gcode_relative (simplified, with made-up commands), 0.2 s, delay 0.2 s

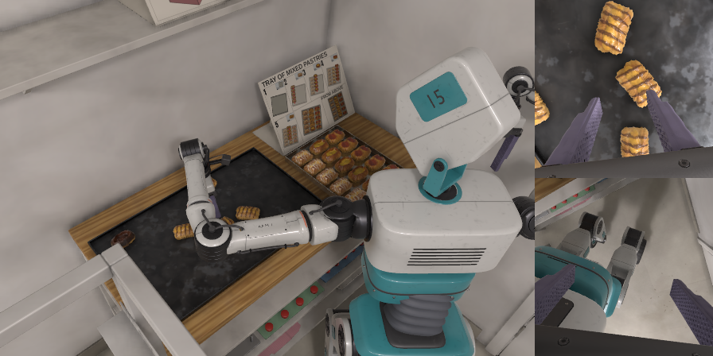R 240 -170 315, -14 13 -98, 15 -98 -16, 128. L 282 584 94, 5 -15 -99, -95 -31 0, 60. Base. Camera -651 423 1183, 70 -1 -72, -1 -100 0

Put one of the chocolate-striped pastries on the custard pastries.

T2 G91 G1 X-12.7 Y34.3 Z-10.5 A-0.5 B-0.2 C-1.5 S60.4
